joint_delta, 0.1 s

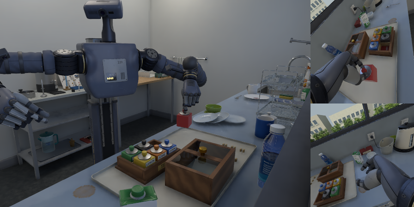R joints 75 97 -79 108 133 -32 17, 498 -372 248, 17 80 -57, 98 -21 0, 18, tips 15 24 124, 15 70 126, 6 43 74, -10 40 66, -21 39 60. L joints 41 60 -35 131 68 -77 25, 439 190 162, -6 -6 -100, -84 54 2, 5, tips 15 -33 123, 16 -60 124, 7 -45 62, -10 -42 56, -22 -42 51. Torso joints 665. Base. Camera 1123 -412 431, -81 53 -26, 54 84 0

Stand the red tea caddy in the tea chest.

R500500500500501500499499t500500500i500500500m500500499r500500499l500500500 L528460481451573505350495t502487496i502513496m500500500r500500500l501501501 B500500500
